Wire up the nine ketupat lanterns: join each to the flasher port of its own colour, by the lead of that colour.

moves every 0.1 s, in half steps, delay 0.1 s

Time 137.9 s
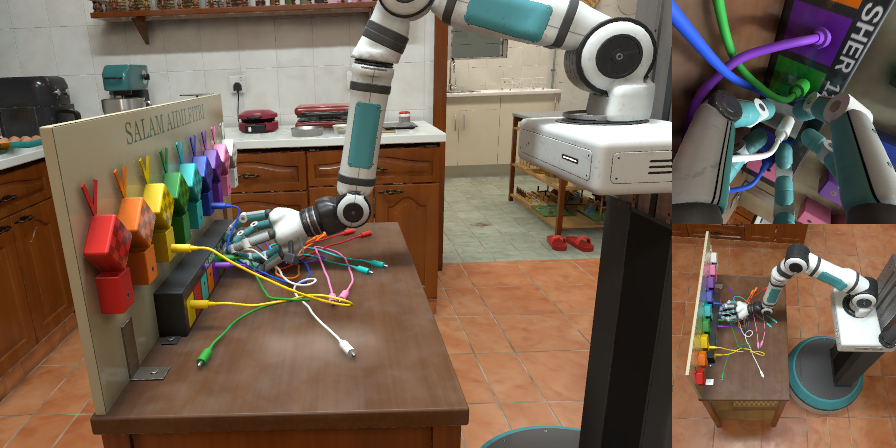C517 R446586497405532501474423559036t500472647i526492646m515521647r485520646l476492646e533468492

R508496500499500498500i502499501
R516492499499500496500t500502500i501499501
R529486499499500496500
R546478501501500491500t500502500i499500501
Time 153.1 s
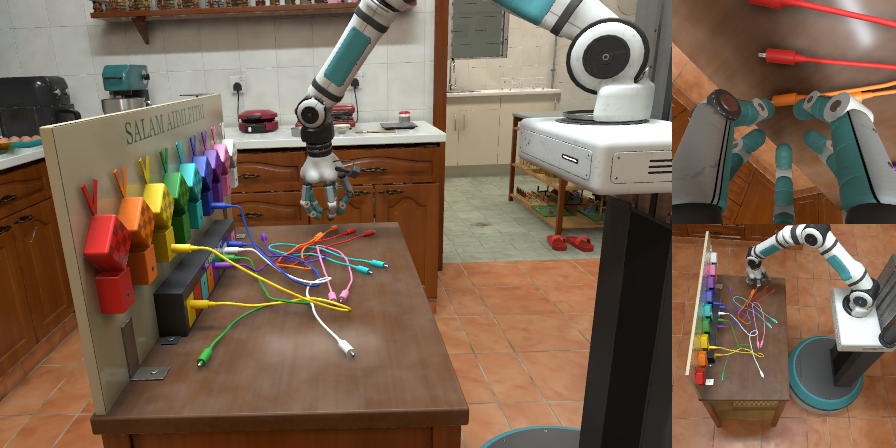C517 R491583556506598516400506505039t500472647i525492647m517523647r484521647l475492647e550449511

Rt500501500i499501500m499499500r501499500l501500500
R500496500t500502499i497501499m498497499r502497499l503501499
Rt500508497i490503495m494491495r506492495l510503495
Rt500499500i501500500m500500501r499501500l499500500
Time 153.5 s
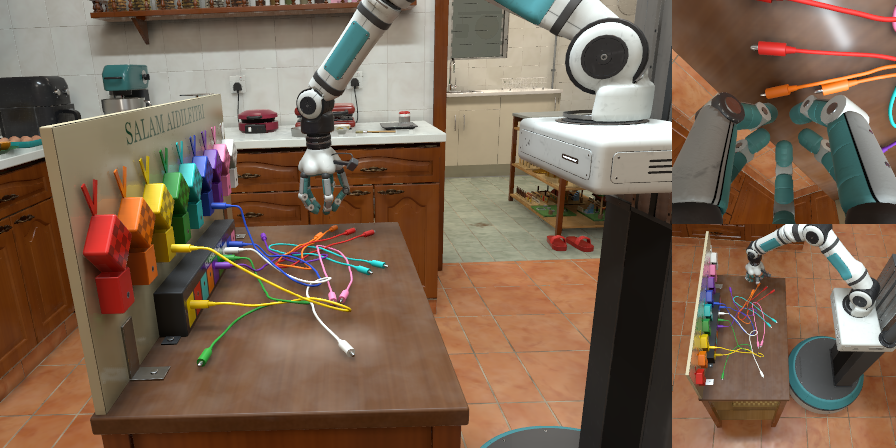C517 R489580556503600508400503505030t500476646i522493645m514519646r487518646l478493645e552448513

R506502498502502499500t500498502i503499502m502503502r497504502l497499502
R511510497504506499500
R517522493506508498500
R520532492507508496500
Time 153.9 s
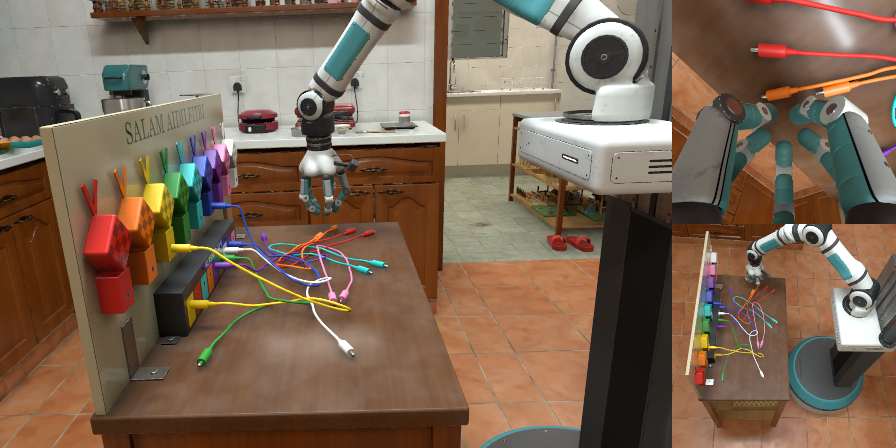C517 R490582556504599510400503507030t500476647i522493646m513519646r487518646l478493646e551448513

R521534494507508496500
R515530495504506499500
R508524498
R504518499
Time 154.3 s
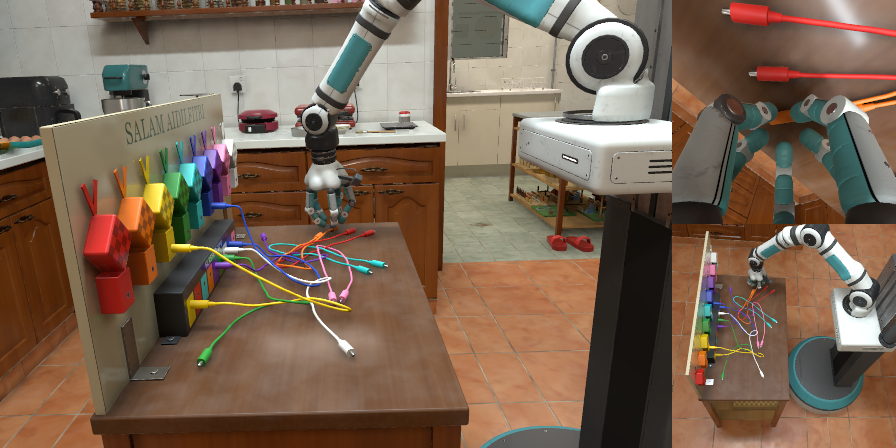C517 R494589555507599513401505512032t500476647i523493646m514520647r486520647l477493646e549451513

R502514501496500501500
R502508501491500505500
R503504503487500506500
R505506503487500506500
